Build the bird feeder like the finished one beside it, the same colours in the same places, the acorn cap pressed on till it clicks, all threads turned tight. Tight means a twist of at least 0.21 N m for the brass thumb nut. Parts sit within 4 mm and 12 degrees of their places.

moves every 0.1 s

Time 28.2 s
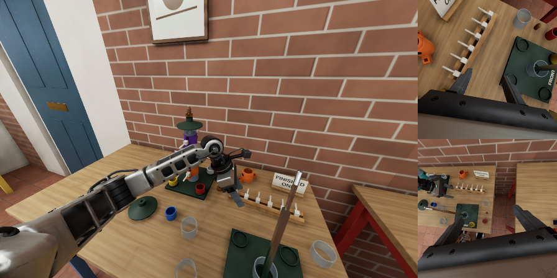C525 R592518271503582557600500494110e623518194 L529599340548587492484499401066e439572317

B500500418
B500500418
B500500418
B500500420
B500500422
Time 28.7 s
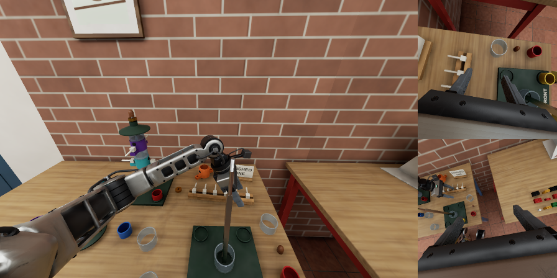C525 R592518271503582557600500494110e623518194 L529599340548588492484499401066e439572317

B500500426
B500500430
B500500436
B500500442
B500500449
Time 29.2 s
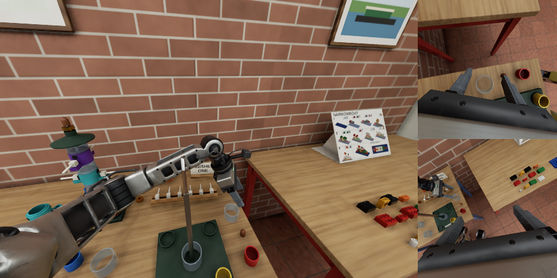C525 R592518271503582557600500494110e623518194 L529599340548588492484499401066e439572317

B500500456
L499500500 B500500465
R499500501 B500500473
L499500501 B500500482
L499500501 B500500491
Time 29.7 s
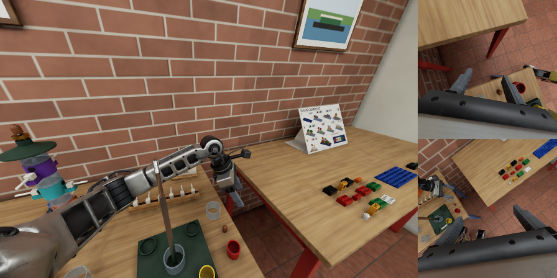C525 R591518271503582557600500494110e623518194 L529599340548588492484500401066e439572317

hold
hold
hold
hold
L496503494499504497500
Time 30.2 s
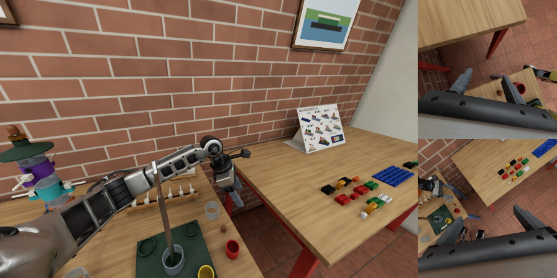C525 R591518271503582557600500494110e623518194 L528599340548587491483500401066e439572317

L490508487498509493500
L482515475496516486500
L475520465494522481500
L471522460492525480500
L471520461490525481500
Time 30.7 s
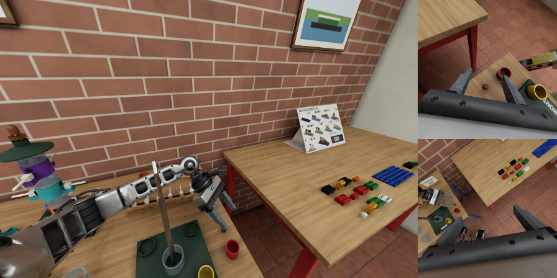C525 R591518271503582557600500494110e623518194 L517608323563568463450499414066e423579307

L477516470491520485500
L485510481494513491500
L493505490497506496500
L498501497499502499500
L500500500
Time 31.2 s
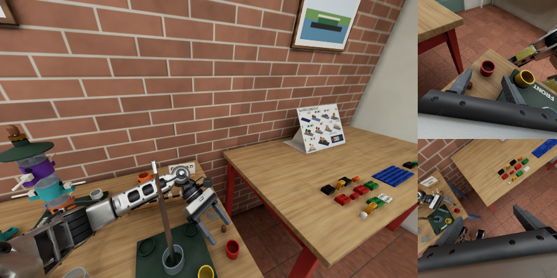C525 R591518271503582557600500494110e623518194 L511612316563557448436500423066e418583302

hold
L501501499
L504503497
L508507493
L514513488
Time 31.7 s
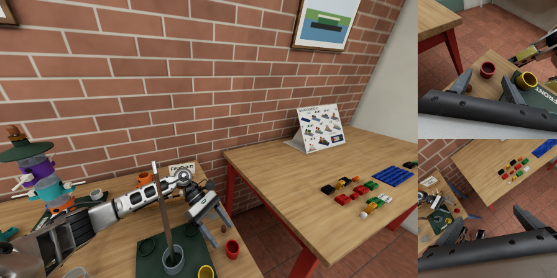C525 R591518271503582557600500494110e623518194 L513614314563557448436500423066e419584301

L518517485
L516515487
L511510491
L506505495
L503503498500500500468
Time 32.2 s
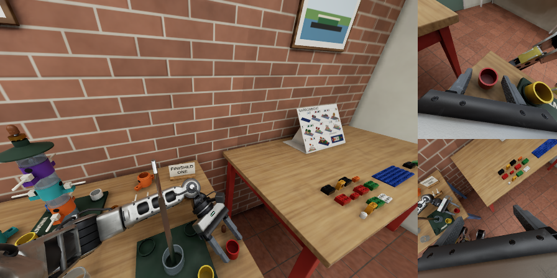C525 R591518271503582557600500494110e623518194 L520620309563557447436500423066e423588300

hold
hold
hold
hold
hold
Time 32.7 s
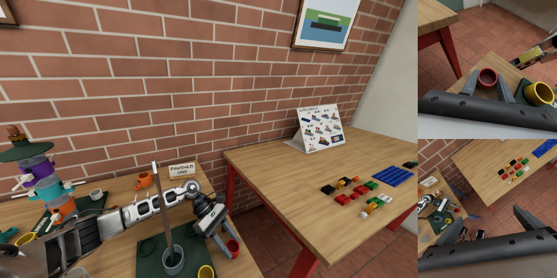C525 R591518271503582557600500494110e623518194 L520620309563557447436500423038e424588300

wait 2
L500498500500500500495
L500491500
L499481500
L497467501
L493458503500499500500
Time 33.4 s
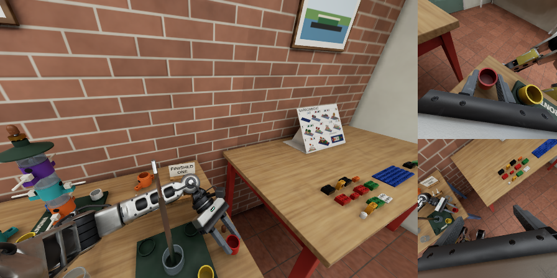C525 R591518271503582557600500494110e623518194 L519612309563557448436500423038e422585302

L485466507500497500500
L476481511500496500500
L462491518499493500500
L451495523499491500500
L445497526500490500500
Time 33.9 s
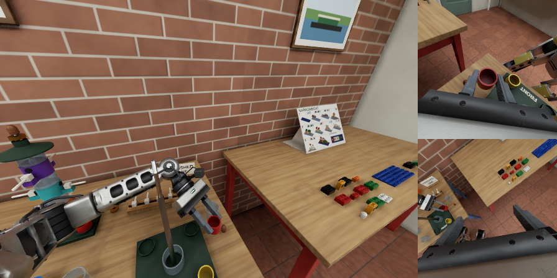C525 R591518271503582557600500494110e623518194 L503601317568557455445499417038e408577299

L446497525500490500500
L456499520500492500500
L470503514500494500500
L489515506500496500500
L503525499500497500500
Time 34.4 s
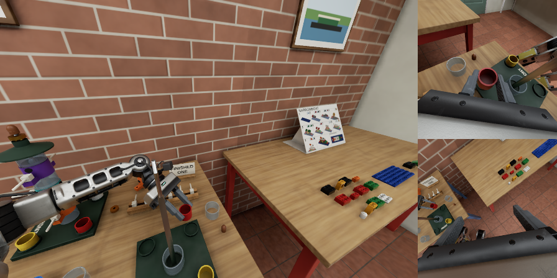C525 R591518271503582557600500494110e623518194 L483603326574557464457500410038e395568292

L510526495
L511519495
L507511497
hold
hold
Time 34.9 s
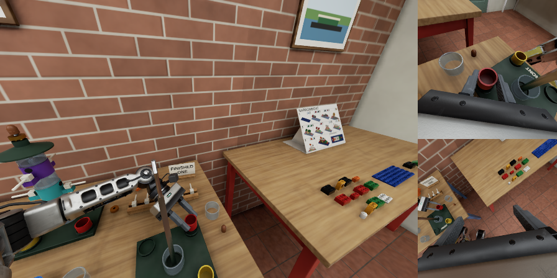C525 R591518271503582557600500494110e623518194 L487611324574557466458500409038e397572291

hold
L500505499
L500510498
L500512499
L500511500
hold
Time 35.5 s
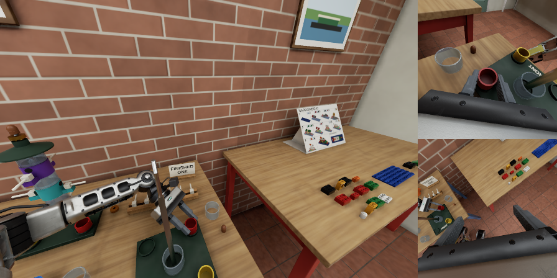C525 R591518271503582557600500494110e623518194 L487616324574557465458500409038e398574290

L500502500
hold
hold
L499500500500500500522
hold
hold
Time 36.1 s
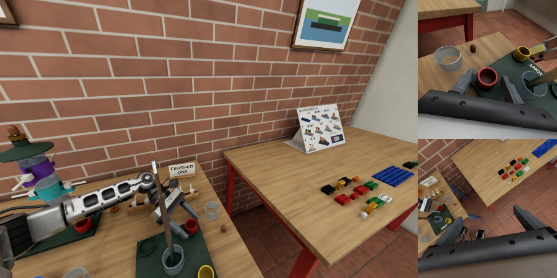C525 R591518271503582557600500494110e623518194 L487616324574557465458500409060e398574290

hold
L497497502
L490492505
L483486513500499501500
L477482522501496502500
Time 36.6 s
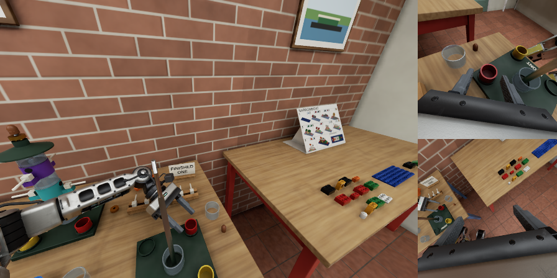C525 R591518271503582557600500494110e623518194 L482612328574558467459500409060e396571290

L479484536502490504500
L488491550502482507500
L496497562502474510500
L501499569502468513500
L504500569500462516476
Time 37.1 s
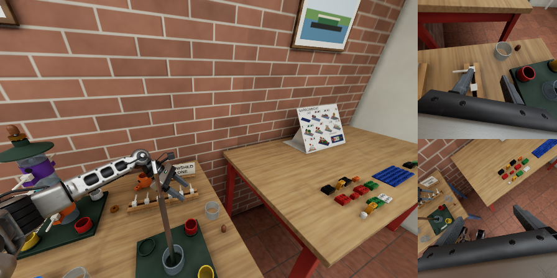C525 R591518271503582557600500494110e623518194 L477609358570572500502499400060e398568296

L507500566498457518500e526502525
L510500556495455519500e533503528
L513499542492455518500e539502530
L513498529490454516500
L512498517488453514500
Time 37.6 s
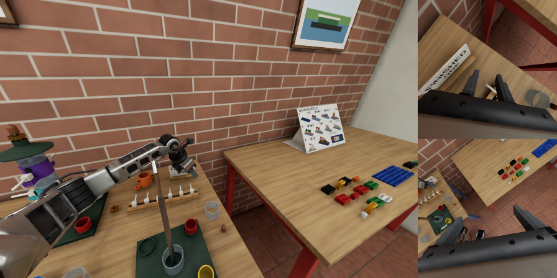C525 R591518271503582557600500494110e623518194 L483608381528591530575499434036e417568311

L509498503485453512500
L504497489483454509500
L500497476482455505500
L496498465482457502500
L494498463485464500500
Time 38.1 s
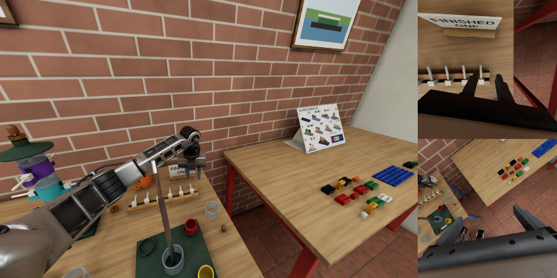C525 R591518271503582557600500494110e623518194 L484607373500599510600499503036e433568318

L494498471490475500500e493503496
L496499481494486499500e491498498
L498500491497494499500
hold
hold
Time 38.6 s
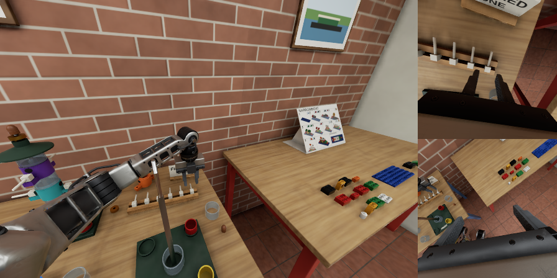C525 R591518271503582557600500494110e623518194 L482606364500600500596500529036e430568317

L501512500
L502523500
L501528499499501500500
L500525500
L500516500
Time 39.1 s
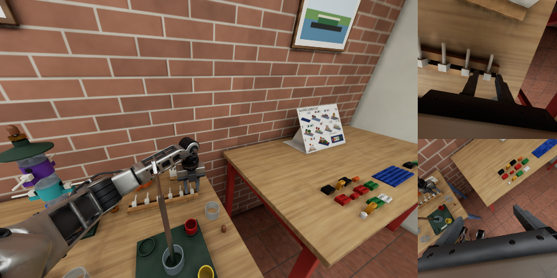C525 R591518271503582557600500494110e623518194 L482618364500600499596500528036e430572315

L500507500500500500472
L500502500
hold
hold
L500499500
L500492500
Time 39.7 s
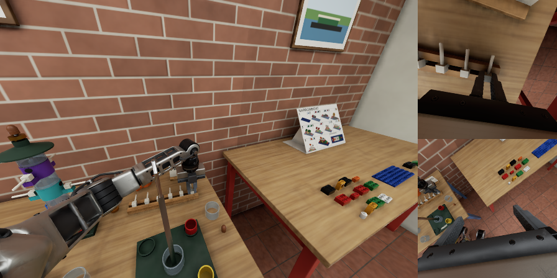C525 R591518271503582557600500494110e623518194 L482618364500600499596500528015e430572315

L499482500
L497468501501501500500
L492459503500503500500e492478508
L483463505500506500500e485474506
L472474507500510500500e478474502
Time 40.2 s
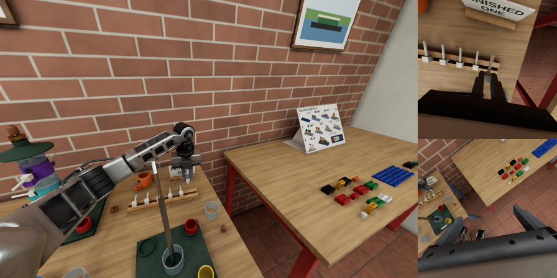C525 R591518271503582557600500494110e623518194 L477601365500600500598500521015e426564318

L459484511499515500500
L448488514499519499500
L443489516500520499500
L441489516501521500500
L441489516500522501500
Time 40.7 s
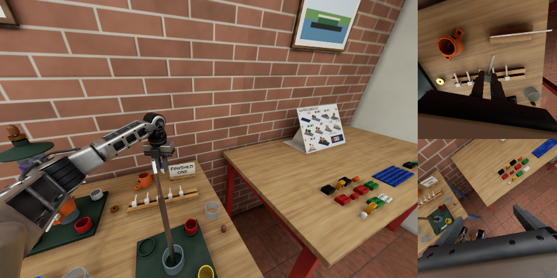C525 R591518271503582557600500494110e623518194 L448595373500600500599500486015e412555313

L442490515500521500500
L449492514500519500500
L456498512501516500500
L466511509501512501500
L475523507500507501500
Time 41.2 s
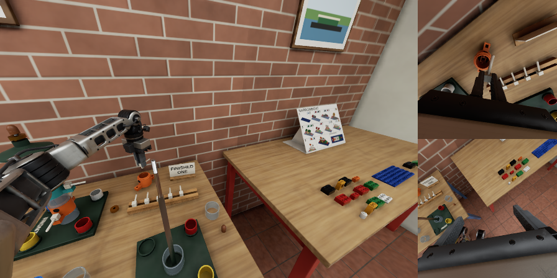C525 R591518271503582557600500494110e623518194 L424595379500600500591500458015e406550311

L485526504500504501500
L493521502
L498511500
L500504500
hold
hold
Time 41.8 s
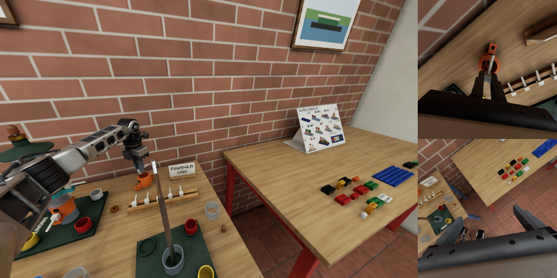C525 R591518271503582557600500494110e623518194 L421603380500600500590500456015e406553310

L505500508
L510501516500501499500
L514503524
L514505527500501500500
L511514520
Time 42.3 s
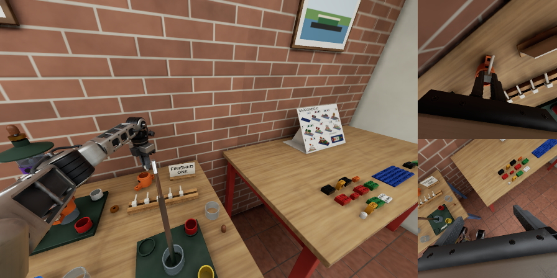C525 R591518271503582557600500494110e623518194 L426604389501600499589499455015e419552318

L506524510501501501500
L501529503
L500527501
L500521500
L500514500
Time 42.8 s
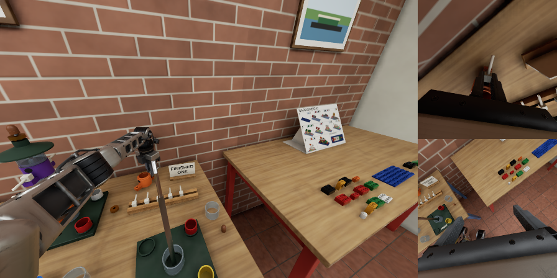C525 R591518271503582557600500494110e623518194 L428617392500600500589500454015e426555320

L500507500
hold
hold
L500499500500500500521
hold
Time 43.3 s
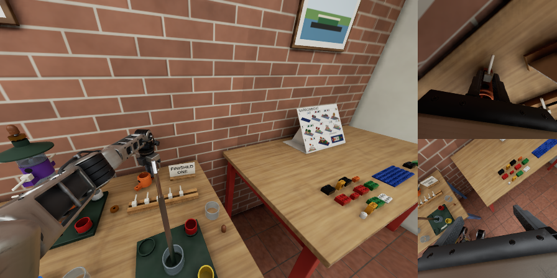C525 R591518271503582557600500494110e623518194 L428618392500600500589500454035e426556320

hold
L500500500
L500499500
L500491500
L501480500500501500500
L504469497500506500500
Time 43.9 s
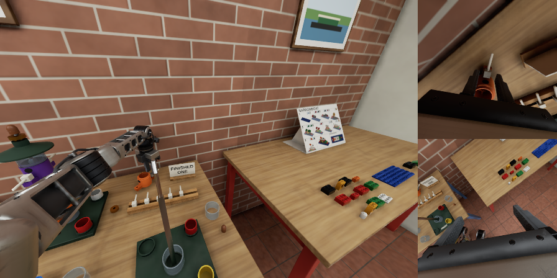C525 R591518271503582557600500494110e623518194 L428613392500600500588500453036e425554320

L509462494500514500500
L516464489500526499500
L523471483499536499500
L528478479499544500500
L531483478500549500500
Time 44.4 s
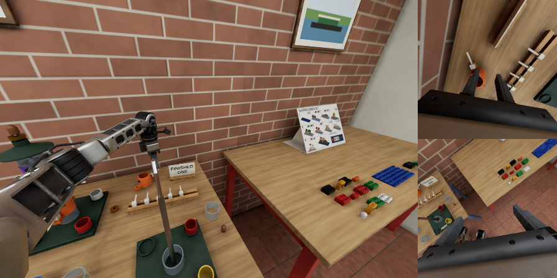C525 R591518271503582557600500494110e623518194 L440596384500600500545500411036e416551317

L532489477500550500500
L532494477500550500500
L532499477500551499500
L532504477499551499500
L532510477499550500500
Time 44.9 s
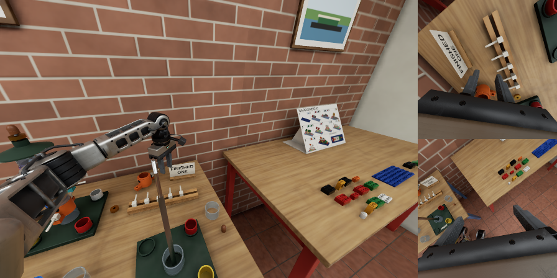C525 R591518271503582557600500494110e623518194 L457595371500600500453500411036e413551315

L532515477500550500500
L530520478500548499500
L527522481500543499500
L520519486500532500500
L513512491500520500500
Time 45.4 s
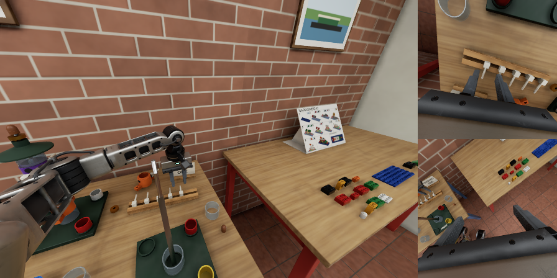C525 R591518271503582557600500494110e623518194 L470605361500600500406500467036e415555315

L506506496499509500500
L502502499
L500500500
hold
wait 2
L499511500501500500500
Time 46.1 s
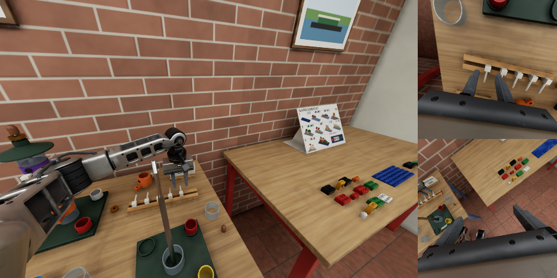C525 R591518271503582557600500494110e623518194 L471606360500600499404500471036e416556315

L499523500
L499528500
L500526500
L500517500
L500508500501500500472
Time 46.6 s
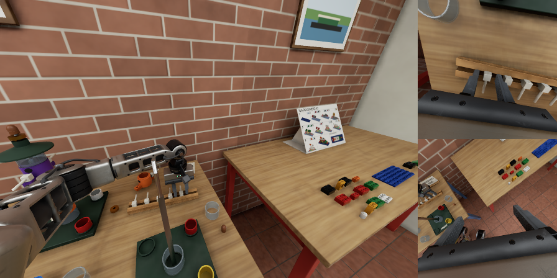C525 R591518271503582557600500494110e623518194 L471618360500600500404500471036e416560314

hold
hold
L500500500
L500498500
L500490500
L500479500500499499500
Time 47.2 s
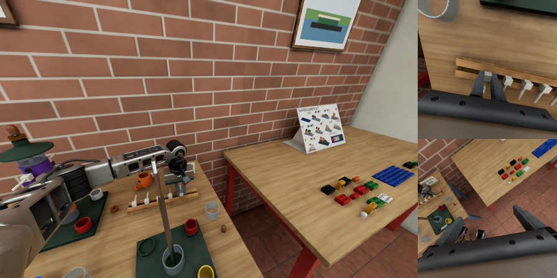C525 R591518271503582557600500494110e623518194 L471617360500600501404500471015e415560314

L497467501500495499500
L492460502499490500500
L485468503499480500500
L477482505500470500500
L470493507500460500500
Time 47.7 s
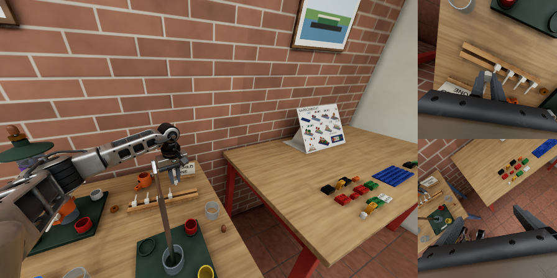C525 R591518271503582557600500494110e623518194 L466602362501600500413501451015e411554313

L464498508499452500500
L462500508499449500500
L462500508500449500500
L462499509500448500500
L462499509500448500500
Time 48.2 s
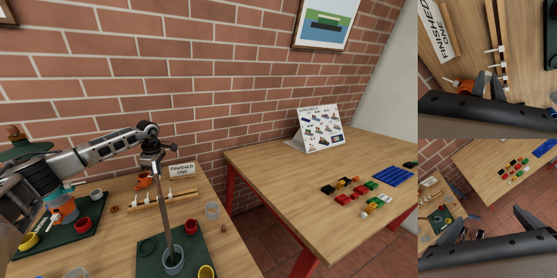C525 R591518271503582557600500494110e623518194 L445600366501600500494500400015e403552308

L462500509500448500500
L462500508500449501500
L464500508500451500500
L466503508500454500500
L471515507500464500500
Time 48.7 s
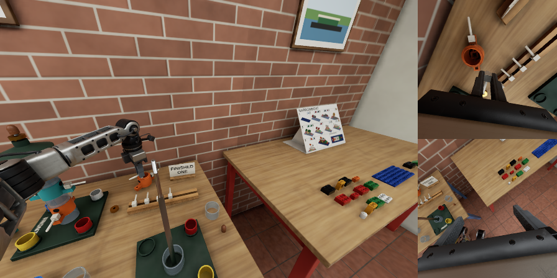C525 R591518271503582557600500494110e623518194 L425601371501600500576500436015e398550304

L477525505500475500500
L485528503500486500500
L492523502500494500500
L497513501
L499504500
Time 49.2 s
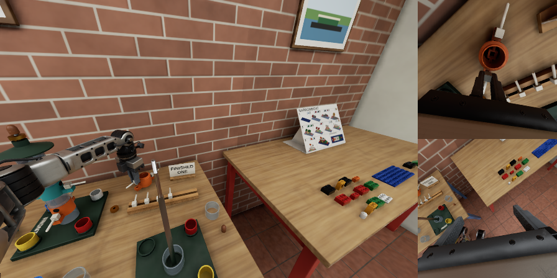C525 R591518271503582557600500494110e623518194 L418612372501600500590499457015e398553303

hold
L500500500
L500501500
L500506499500502501500
L500512498500503501500
L501515499
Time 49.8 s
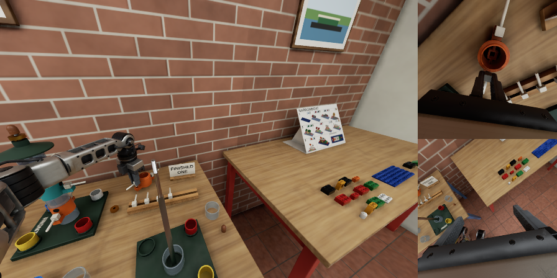C525 R591518271503582557600500494110e623518194 L418615372500600500589500455015e398554303

L500513500500501500500
L500508500
hold
hold
hold
